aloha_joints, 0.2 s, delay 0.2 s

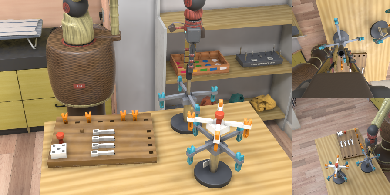R joints -44 34 16 61 0 69 -45, 554 510 299, 0 0 -100, 100 -1 0, 24. Torso joints 276. Camera 1973 252 1059, -84 5 -54, 6 100 0
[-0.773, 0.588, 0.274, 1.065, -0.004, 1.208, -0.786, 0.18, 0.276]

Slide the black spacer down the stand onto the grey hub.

[-0.772, 0.591, 0.283, 1.073, -0.004, 1.186, -0.787, 0.15, 0.276]
